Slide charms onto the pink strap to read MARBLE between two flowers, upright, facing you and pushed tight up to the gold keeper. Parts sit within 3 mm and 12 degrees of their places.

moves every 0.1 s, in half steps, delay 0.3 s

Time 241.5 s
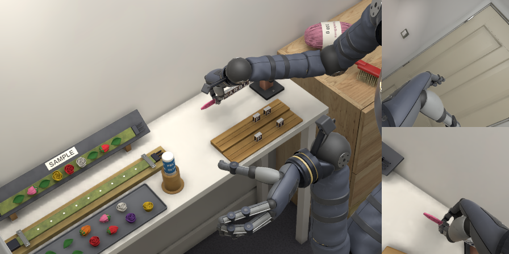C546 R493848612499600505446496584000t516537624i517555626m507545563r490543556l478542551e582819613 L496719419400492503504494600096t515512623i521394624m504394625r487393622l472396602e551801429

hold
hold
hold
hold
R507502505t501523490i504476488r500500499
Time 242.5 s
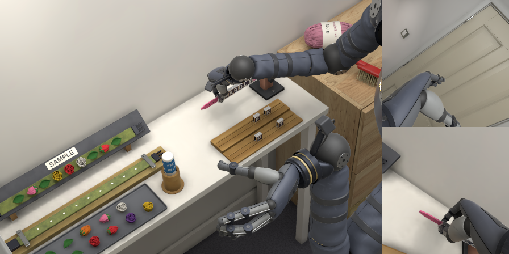C546 R493848612499600505446496584001t517535624i517556626m507545563r490543556l478542551e583819614 L496719419400492503504494600096t515512623i521394624m504394625r487393622l472396602e551801429

R518456491509498505500t499489500i499513500m500498503r500499502l500499504
R538464487517498512500t498491500i498511500m500499504r500497504l500499503 L500500497
R559474484521498517500t498494500m500499507r500498504l501498506e553504522
R569478484526496520500m500500506l500500503
R573480483529496520500m500500503r500500502l500500503
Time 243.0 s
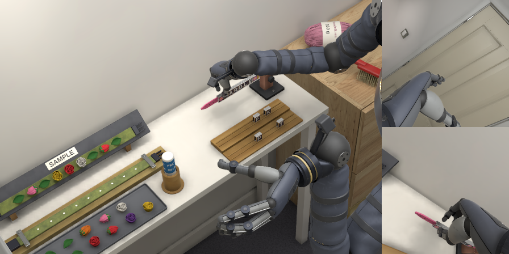C546 R497840611495599511446488583015t517525624i516567626m507544565r490542559l478541553e585819615 L495719419400492503504494600096t515512623i521394624m504394625r487393622l472396602e551801429

R573482483529496520500m500500502r500500502l500500502 L500500503
R570482483528496519500m499500502
R570484483528496519500r500500502e572506497
R567484485528496519500m500500502r500500502l501500501e582512478
R562486484524498517500m500500502e585512469
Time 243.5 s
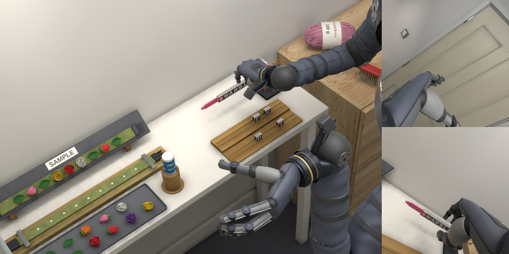C546 R516834608476590535448457574018t515524624i515570626m507543571r490541563l478540558e602819621 L496719419400492503504494600096t515512623i521394624m504394625r487393622l472396602e551801429

R547490488518498514500r500500502e569508471
R532494492515498509500l500499501e546502487
R516498498509500505500
hold
R500502500500500500500
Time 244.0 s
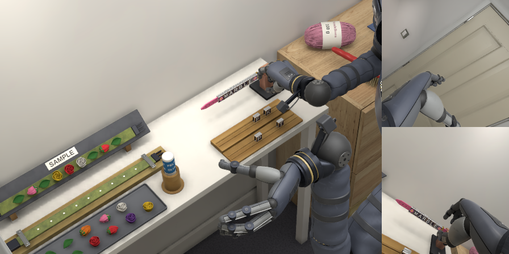C546 R530830605462578551454437562018t515524624i515570626m506543574r490541565l479540559e621821616 L496719419400492503504494600096t515512623i521394624m504394625r487393622l472396602e551801429

R500500500
hold
hold
hold
hold
